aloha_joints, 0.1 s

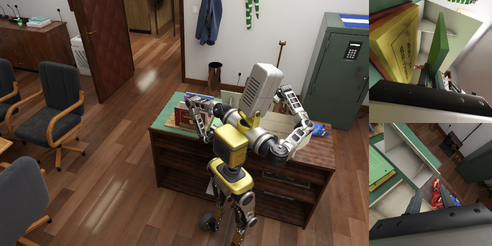R joints 87 -11 -70 62 -115 69 150, 531 212 1131, 39 51 -77, 88 4 47, 42. L joints 154 104 115 112 -85 -96 56, 225 410 887, 97 23 0, 0 0 100, 10. Torso joints 466. Base. Camera -799 -767 2170, 39 67 -63, 85 -52 -2
[2.681, 1.812, 2.001, 1.950, -1.487, -1.681, 0.986, 0.09, 1.517, -0.188, -1.213, 1.085, -2.007, 1.204, 2.627, 0.38, 0.466, 0.000, 0.000, 0.000]

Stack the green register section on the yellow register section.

[2.686, 1.834, 2.002, 1.922, -1.499, -1.682, 0.988, 0.00, 1.517, -0.187, -1.213, 1.087, -2.008, 1.204, 2.627, 0.38, 0.466, 0.000, 0.000, 0.000]
